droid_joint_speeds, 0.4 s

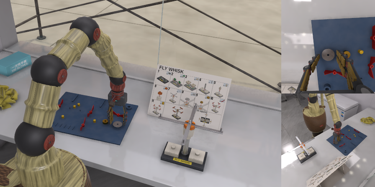R joints 3 29 33 85 0 32 -10, 619 -29 46, 0 0 -100, -12 99 0, 64. Torso joints 261. Base. Camera -560 -587 1094, 78 29 -55, 37 -93 4

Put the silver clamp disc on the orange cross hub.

[0.00, 0.02, 0.01, -0.01, 0.00, -0.03, 0.00, 0.51, 0.000, 0.000, 0.000, 0.000]
